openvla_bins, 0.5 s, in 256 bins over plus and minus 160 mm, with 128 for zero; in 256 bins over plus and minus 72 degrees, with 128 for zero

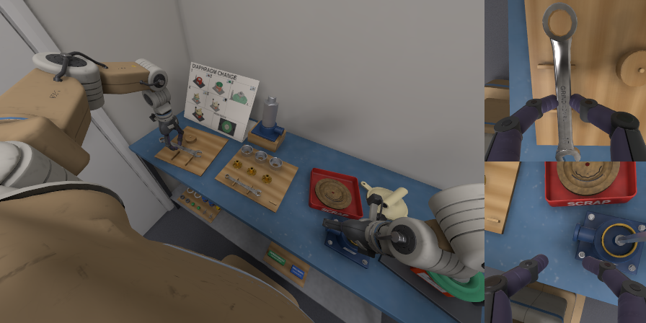R 267 189 457, 2 30 95, 93 34 -13, 39, tips 0 -28 146, 0 28 146. L -290 -73 741, 0 64 77, 37 -71 59, 10, tips 0 12 144, 0 -15 145. Base. Head 32 50. Camera 603, 0 -64 -77

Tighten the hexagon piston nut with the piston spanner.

128 128 128 128 128 128 79 128 128 128 128 128 128 127 129 127 128 129 129 0 128 128 128 128 128 128 128 128 128 128 128
